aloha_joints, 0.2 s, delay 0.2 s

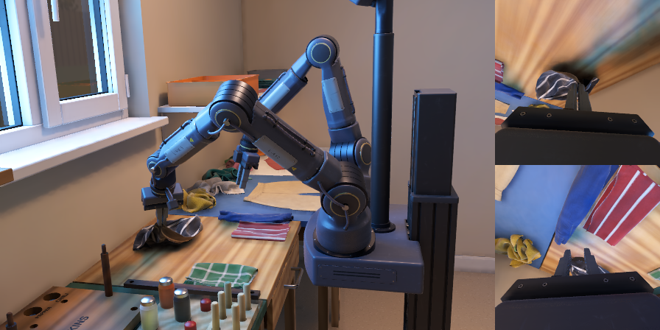R joints -58 28 -63 119 10 32 -44, 429 -199 912, 26 0 -97, -55 82 -15, 25. L joints 9 43 19 87 -18 36 -41, 590 108 878, 27 -38 -88, 81 58 0, 2. Torso joints 466. Base. Camera -9 1355 1353, 25 -94 -23, -97 -25 -4
[0.152, 0.759, 0.324, 1.522, -0.313, 0.626, -0.712, 0.02, -1.018, 0.497, -1.099, 2.083, 0.179, 0.552, -0.761, 0.23, 0.466, 0.000, 0.000, 0.000]

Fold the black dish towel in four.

[0.180, 0.742, 0.336, 1.545, -0.308, 0.628, -0.739, 0.05, -1.018, 0.497, -1.099, 2.083, 0.179, 0.551, -0.761, 0.23, 0.466, 0.000, 0.000, 0.000]
